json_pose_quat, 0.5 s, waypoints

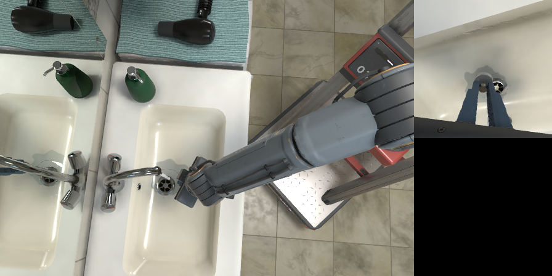R 599 -276 822, 13 -26 -96, 93 37 3, 16. Camera 590 -174 1853, -12 -15 -98, -76 65 0
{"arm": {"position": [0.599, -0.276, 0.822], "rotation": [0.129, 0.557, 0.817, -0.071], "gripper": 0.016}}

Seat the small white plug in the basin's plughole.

{"arm": {"position": [0.656, -0.302, 0.795], "rotation": [0.156, 0.670, 0.711, -0.146], "gripper": 0.000}}
